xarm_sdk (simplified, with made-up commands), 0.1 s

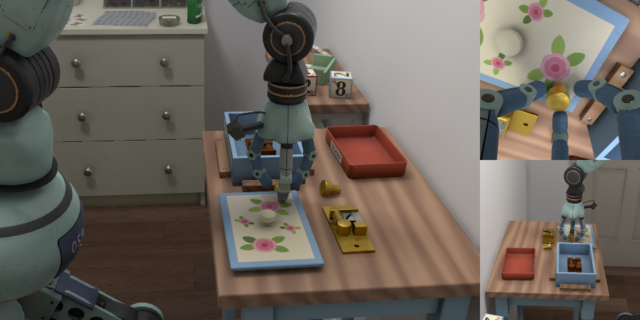R 402 -56 47, 1 -1 -100, -3 100 -1, 35, tips 0 -25 146, 22 13 147, -22 13 147. Base. Camera 346 -911 541, -1 88 -47, 100 3 2
arm.set_servo_cartesian([402.0, -56.1, 46.9, -179.6, 0.4, -178.0])
arm.set_gripper_position(209)
arm.move_thumb(0.0, -25.3, 146.0)
arm.move_index(22.1, 12.7, 146.5)
arm.move_middle(-22.2, 12.9, 146.8)
base.move(0.0, 0.0, 0.0)

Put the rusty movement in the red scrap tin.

arm.set_servo_cartesian([401.3, -49.0, 69.7, -179.8, -0.1, -181.8])
arm.set_gripper_position(265)
arm.move_thumb(0.0, -33.8, 147.0)
arm.move_index(29.1, 16.7, 146.5)
arm.move_middle(-29.1, 16.9, 146.8)
base.move(0.0, -0.1, 0.0)
